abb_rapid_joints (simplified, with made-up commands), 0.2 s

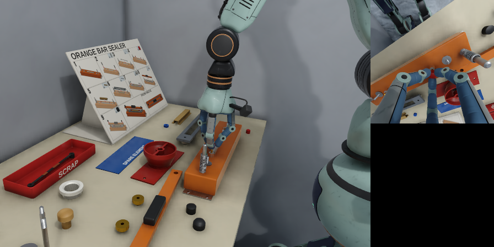R joints -13 13 133 -6 24 -21, 308 76 93, -1 -1 -100, 77 64 -1, 10, tips 0 -12 146, 12 7 146, -12 7 146. Torso joints 212. Base. Camera 51 748 437, 42 -82 -38, -88 -48 7
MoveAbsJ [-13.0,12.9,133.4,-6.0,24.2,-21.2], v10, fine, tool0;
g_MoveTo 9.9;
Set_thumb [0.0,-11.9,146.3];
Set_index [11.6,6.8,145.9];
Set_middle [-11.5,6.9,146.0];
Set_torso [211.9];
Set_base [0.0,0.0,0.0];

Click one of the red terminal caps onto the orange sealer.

MoveAbsJ [-12.7,13.6,133.4,-5.9,23.9,-21.8], v30, fine, tool0;
g_MoveTo 0.0;
Set_thumb [0.0,-2.8,142.0];
Set_index [0.5,0.3,139.4];
Set_middle [-0.4,0.4,139.5];
Set_base [-0.1,0.0,0.0];
